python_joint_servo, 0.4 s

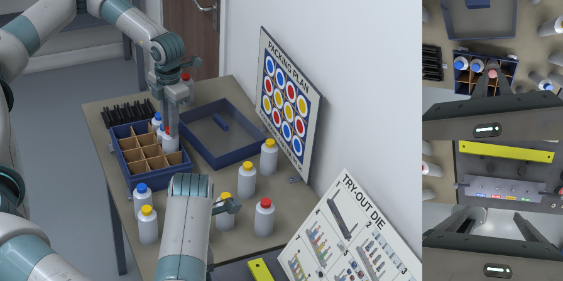R joints 112 66 -107 136 99 -86 69, 417 -315 216, 0 0 -100, 0 -100 0, 128. L joints 96 54 -101 118 -90 83 -96, 526 279 142, 0 0 -100, 34 -94 0, 25. Torso joints 770. Base. Camera 210 -1056 1228, 24 73 -64, 95 -30 1
right.servo_j([1.959, 1.148, -1.862, 2.381, 1.725, -1.502, 1.205])
right.gripper.move(0.128)
left.servo_j([1.673, 0.935, -1.771, 2.066, -1.574, 1.441, -1.671])
left.gripper.move(0.025)
torso.move(0.770)
base.move(0.000, 0.000, 0.000)

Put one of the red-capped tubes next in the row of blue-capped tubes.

left.servo_j([1.619, 0.931, -1.787, 2.060, -1.633, 1.400, -1.664])
left.gripper.move(0.021)
